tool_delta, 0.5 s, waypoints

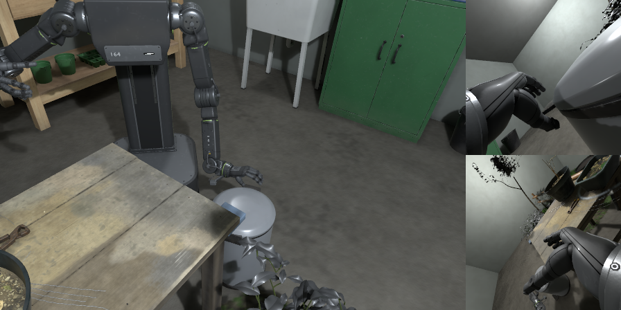R -536 411 838, 97 9 21, 18 29 -94, 81, tips 13 -10 103, 18 89 104, 3 90 105, -11 90 102, -24 88 86. L 132 931 981, 73 58 -34, -54 81 22, 60, tips 12 -3 105, 18 -75 106, 3 -76 105, -10 -76 103, -23 -77 91. Camera 1292, 3 62 79, 100 -5 0

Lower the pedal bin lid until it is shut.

R500500500500500500500t500500500i500500500r500500500 L439494429500500499502t500501500i500499500m500499500r500499500l500500500
